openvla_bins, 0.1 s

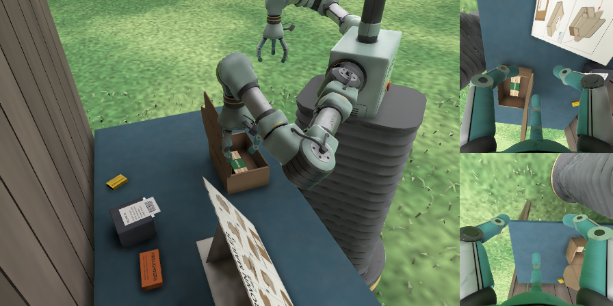R 189 -428 1482, 4 80 60, -17 60 -78, 97, tips 0 -56 146, 49 28 146, -49 28 146. L 19 -10 943, 4 79 61, -49 54 -68, 65, tips 0 40 147, 35 -20 147, -35 -20 147. Base. Camera 853, -3 -79 -61

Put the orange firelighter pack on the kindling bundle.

128 128 128 128 128 128 175 128 128 128 128 128 128 128 128 128 128 128 128 128 128 128 117 128 128 128 128 128 128 128 128 128 129 134 120
